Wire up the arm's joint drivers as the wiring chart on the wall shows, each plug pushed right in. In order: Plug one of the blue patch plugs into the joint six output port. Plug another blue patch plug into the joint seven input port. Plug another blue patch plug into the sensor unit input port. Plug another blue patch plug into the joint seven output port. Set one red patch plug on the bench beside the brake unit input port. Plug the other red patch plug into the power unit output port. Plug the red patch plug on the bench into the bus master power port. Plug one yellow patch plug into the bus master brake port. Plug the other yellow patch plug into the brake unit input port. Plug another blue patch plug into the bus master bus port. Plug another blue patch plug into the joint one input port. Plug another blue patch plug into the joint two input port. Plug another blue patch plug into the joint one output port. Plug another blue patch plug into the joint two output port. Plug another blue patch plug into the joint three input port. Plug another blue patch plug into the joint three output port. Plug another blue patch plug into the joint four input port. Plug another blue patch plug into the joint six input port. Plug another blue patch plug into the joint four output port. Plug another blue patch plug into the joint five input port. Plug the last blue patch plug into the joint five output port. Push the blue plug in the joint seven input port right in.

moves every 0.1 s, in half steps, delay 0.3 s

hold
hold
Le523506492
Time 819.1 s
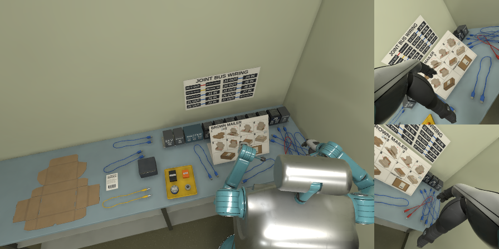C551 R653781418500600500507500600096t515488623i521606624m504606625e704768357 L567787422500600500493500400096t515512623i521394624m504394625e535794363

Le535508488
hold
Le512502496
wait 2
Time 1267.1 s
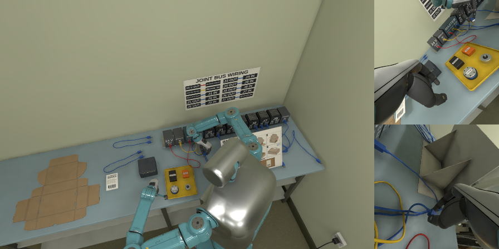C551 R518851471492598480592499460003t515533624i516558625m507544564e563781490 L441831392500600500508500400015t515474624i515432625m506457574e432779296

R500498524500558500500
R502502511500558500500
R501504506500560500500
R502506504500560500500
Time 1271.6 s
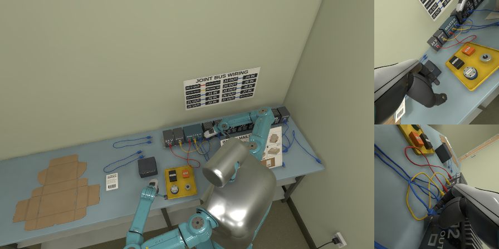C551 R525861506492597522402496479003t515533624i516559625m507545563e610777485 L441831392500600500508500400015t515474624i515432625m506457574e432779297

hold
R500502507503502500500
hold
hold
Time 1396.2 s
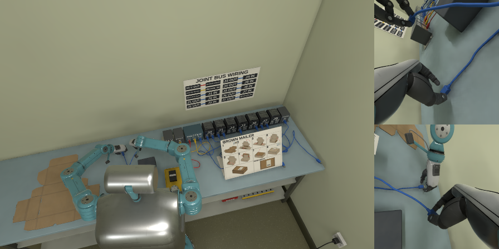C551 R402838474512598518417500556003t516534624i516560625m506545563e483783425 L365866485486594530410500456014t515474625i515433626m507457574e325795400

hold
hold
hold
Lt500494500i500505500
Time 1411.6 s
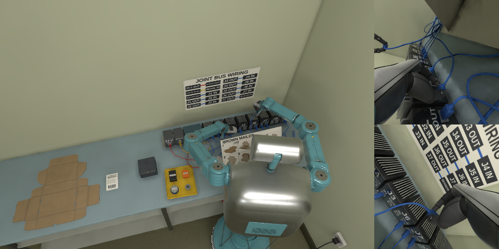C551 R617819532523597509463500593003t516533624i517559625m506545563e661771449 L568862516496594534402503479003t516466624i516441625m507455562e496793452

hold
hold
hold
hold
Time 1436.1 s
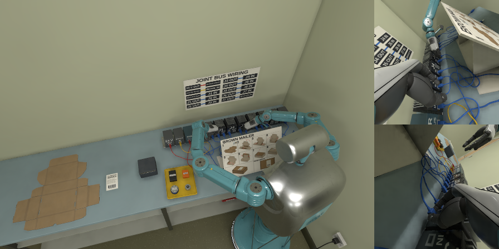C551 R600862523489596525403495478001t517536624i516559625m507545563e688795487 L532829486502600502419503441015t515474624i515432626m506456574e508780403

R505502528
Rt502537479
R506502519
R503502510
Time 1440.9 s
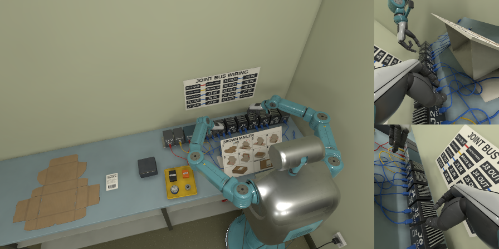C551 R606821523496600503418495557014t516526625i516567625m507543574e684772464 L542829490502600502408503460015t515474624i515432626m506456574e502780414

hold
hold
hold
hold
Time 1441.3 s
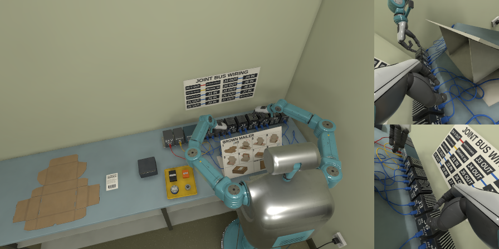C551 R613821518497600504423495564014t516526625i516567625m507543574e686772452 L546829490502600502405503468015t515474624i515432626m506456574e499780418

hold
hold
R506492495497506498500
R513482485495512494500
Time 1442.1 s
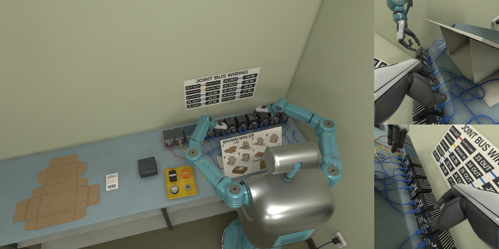C551 R615819517499600502426498567014t516526625i516567625m507543574e687771452 L546829491502600502405503468015t515474624i515432626m506456574e499780418

R553438442473544483500
R550446443473542486500e516454484 Le500500500
R543460447478538489500e515464486
R534474455483532493500e516478487
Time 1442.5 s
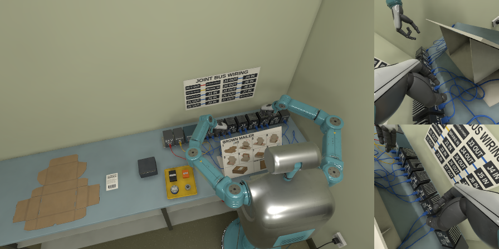C551 R624808506509599486446517582014t516526625i516567625m507543574e691761450 L546829491502600502405503468015t515474624i515432626m506456574e499780418

R523488467490522497500e518490488
R514498480496514499500e513494492
R507500490
hold
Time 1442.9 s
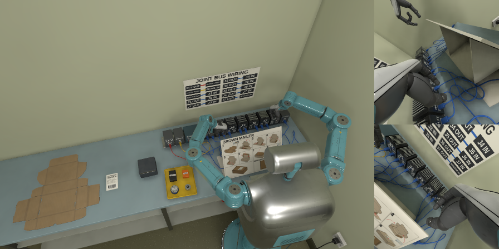C551 R633799495510594468473533590014t516526625i516567625m507543574e695753446 L546829491502600502405503468015t515474624i515432626m506456574e499780418

hold
hold
R501508496
R501518491
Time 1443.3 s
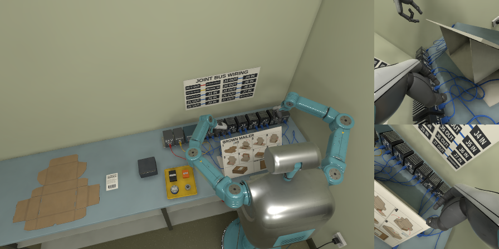C551 R635798492508594466479535591014t516526625i516567625m507543574e697753445 L546829491502600502405503468015t515474624i515432626m506456574e499780418

R503530485
R505540479
R506544475
R505542476498500499500
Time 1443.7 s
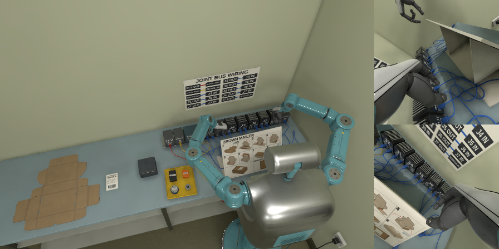C551 R635801490508594466478535591014t516526625i516567625m507543574e698753445 L546829491502600502405503468015t515474624i515432626m506456574e499780418

R503532482
R501522488
R502512494
hold
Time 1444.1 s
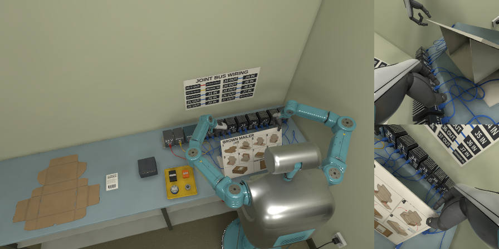C551 R636810485509593465479536591014t516526625i516567625m507543574e701757444 L547829491502600502405503468015t515474624i515432626m506456574e499780418

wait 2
Rt500506500i500496500
hold
Rt500506500i500495500
Rt500506500i500495500
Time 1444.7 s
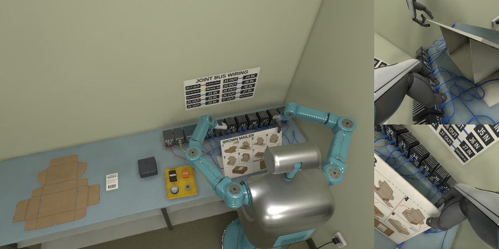C551 R637812484509593465479536591014t516526625i516567625m507543574e702759444 L546829491502600502405503468015t515474624i515432626m506456574e499780418

Rt499505500i500495500
Rt499505500i500495500
Rt499506500i500495500
Rt500501499i501495500
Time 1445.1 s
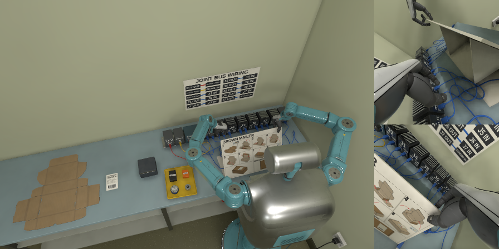C551 R637812484509593465479536591005t516533625i516562625m507544574e702759444 L546829491502600502405503468015t515474624i515432626m506456574e499780418

Rt500500499i501495500
Ri501494500
R498500499t500507499i500497499
R494500498t502517495i502488494m500500498
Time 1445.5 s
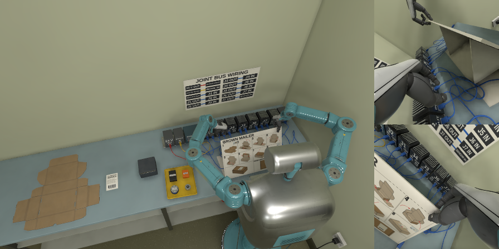C551 R637812484509593465479536591000t515537625i516556626m507544574e702759444 L546829491502600502405503468015t515474624i515432626m506456574e499780418

R489500495t503527489i504479488m500500497
R483500493t504531485i506472483
R478500489m500500497
R472500488t504528486m500500497
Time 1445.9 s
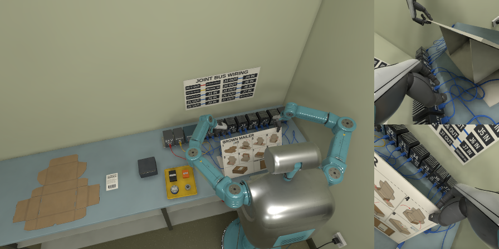C551 R636812484509593465479536591000t515539624i516553625m507544574e702759444 L547829491502600502405503468015t515474624i515432626m506456574e499780418

R467500484m500500497
R464498485m500500497e481490509
R463498483e479488509
R464500482m500500497
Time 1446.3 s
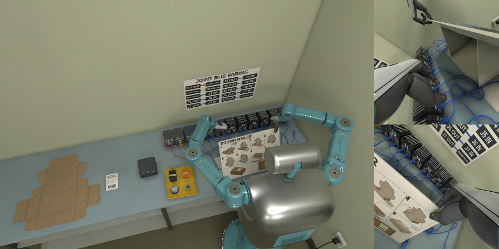C551 R632812482509593465479536591000t515541624i517553625m507544570e699758445 L546829491502600502405503468015t515474624i515432626m506456574e499780418

R464500482499500502500
R464498485m500500497
R464498485
R467498484
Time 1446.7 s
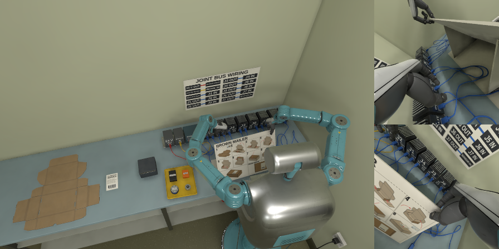C551 R624812478509593465479536591000t515541624i517553625m507544567e694757447 L546829491502600502405503468015t515474624i515432626m506456574e499780418

R470500486m500501498
R476500488
R481498492
R487498494
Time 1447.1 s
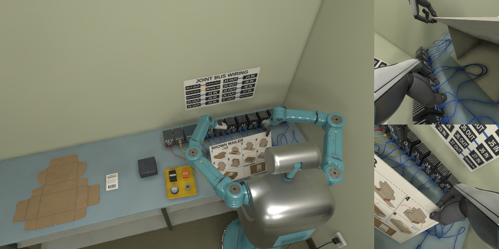C551 R617812475508593465479536591000t515541624i517553625m507544564e689756450 L546829491502600502405503468015t515474624i515432626m506456574e499780418

R492500497502502501500
hold
R500500500500500500500
hold
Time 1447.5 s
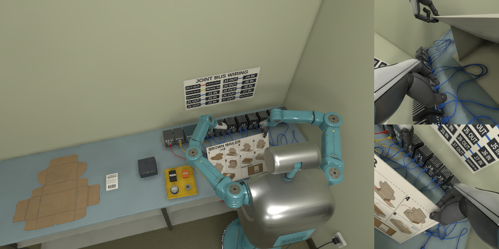C551 R613812473508593465479536591000t515541624i517553625m507545563e686756451 L546829491502600502405503468015t515474624i515432626m506456574e499780418

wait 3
R500498500
hold
hold
Rt502515494i503485493
Rt499500500i500499500
Rt500499500i499501500
Rt499498500i498501500
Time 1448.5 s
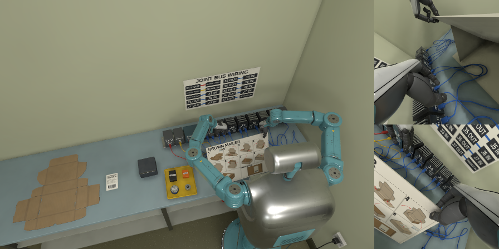C551 R612812473508594465479535591000t515541624i517553625m507545563e686756451 L546829491502600502405503468015t515474624i515432626m506456574e499780418

Rt500498499i499501499
Rt500498499i500502499
Rt500491500i499509499m500499504
Rt500487501i498516500
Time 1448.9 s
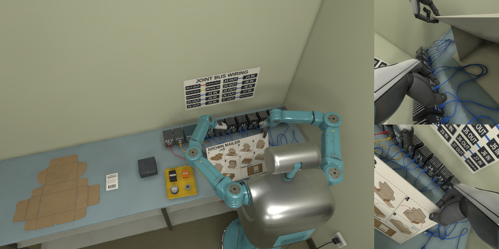C551 R612812473508594465479535591000t515539624i516555625m507545563e686756451 L546829491502600502405503468015t515474624i515432626m506456574e499780418

Ri499511501m500499508
hold
hold
Rm499500502
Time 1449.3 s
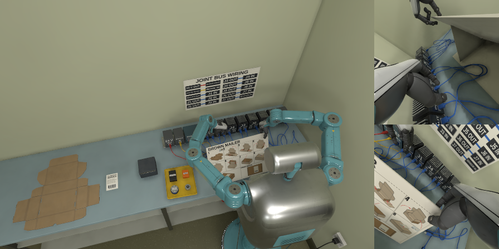C551 R612812473508594465479535591010t515530624i515566625m507544566e686756451 L546829491502600502405503468015t515474624i515432626m506456574e499780418

R499496502m499500502
R499492504 L500498500
R499484509m500500502 L500496500
R497476515m500500502 L500494500
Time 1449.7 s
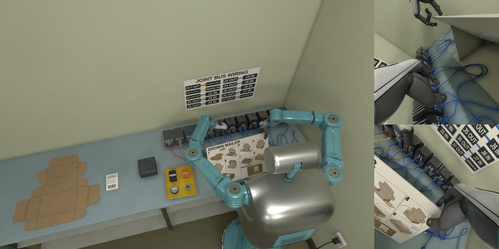C551 R612812473508594465479535591016t515525624i515569625m506543571e686756451 L546829491502600502405503468015t515474624i515432626m506456574e499780418

R496468519500498500500 L500494500
R498464523500496500500e490478497 L500494500
R503470527500488500500 L500492500
R512482528500478500500 L501492498
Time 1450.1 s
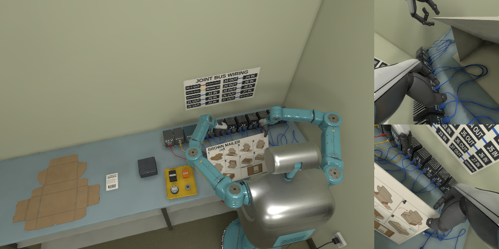C551 R612807475508593465479535591016t515525624i515569625m506543574e685755451 L547828491502600502405503468015t515474624i515432626m506456574e499780418

R521500529500466500500 L501490498
R531516532500454500500 L503490500
R537526531500446500500 L503490500
R540530531500442500500 L504492498
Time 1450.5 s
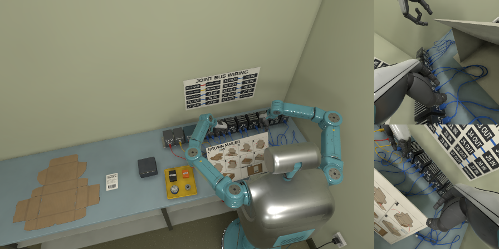C551 R613802481512593466468536588016t515525624i515569625m506543574e684752450 L547826490502600502405503468015t515474624i515432626m506456574e499779418

R541530532502442501500 L502492497
R543532533502440501500 L502492497
R543534533500440500500e511522498 L501490498
R541532532500440500500 L501490498
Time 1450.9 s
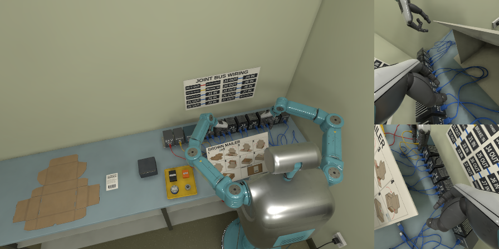C551 R622808488524593474436536568016t515525624i515569625m506543574e689758450 L547824490502600502405503468015t515474624i515432626m506456574e499779418

R542532530501440498500 L502492497
R544532531501440498500 L502492497
R544532531500440500500 L504490498
R542532530500440500500 L504490498
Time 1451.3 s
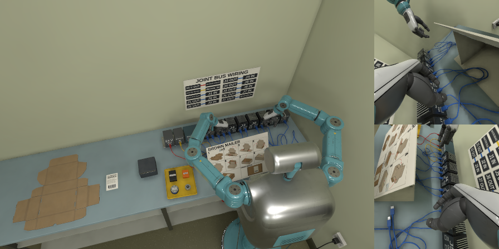C551 R631815495532594486413535534016t515525624i515569625m506543574e691764450 L548822490502600502405503468015t515474624i515432626m506456574e498777418

R541530529501444498500 L501492498
R536526525501450498500 L501492498
R528520520500460500500 L501494498
R518514513500472500500 L501496498
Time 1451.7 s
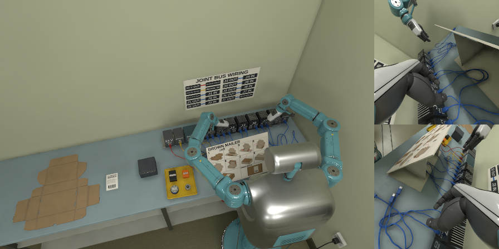C551 R641822503535594501407535494016t515525624i515569625m506543574e689769451 L548820489502600502405503468015t515474624i515432626m506456574e498777418

R510508507501484498500
hold
R502500501
hold
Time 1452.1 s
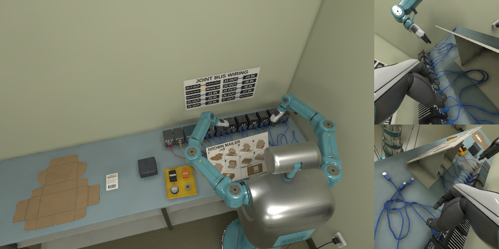C551 R646825507533594510411535470016t515525624i515569625m506543574e686772452 L549819489502600502405503468015t515474624i515432626m506456574e498776418

R500500500
hold
hold
L502500501
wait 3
